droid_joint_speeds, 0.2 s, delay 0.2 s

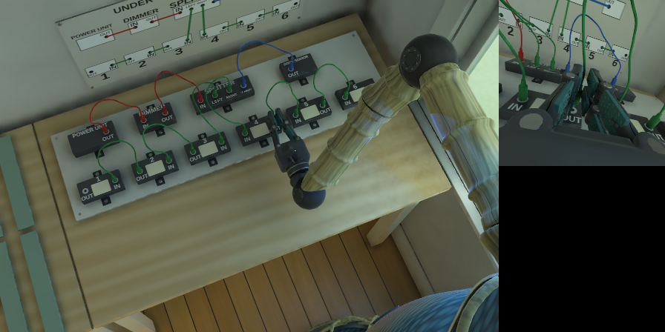R joints 88 18 32 104 -8 102 147, 777 -145 88, 98 -18 -1, -18 -98 0, 11. Torso joints 778. Camera 224 287 1571, 30 -19 -94, -53 -85 0

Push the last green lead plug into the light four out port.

[-0.07, -0.02, 0.00, -0.09, -0.02, -0.03, 0.02, 1.00, -0.001]
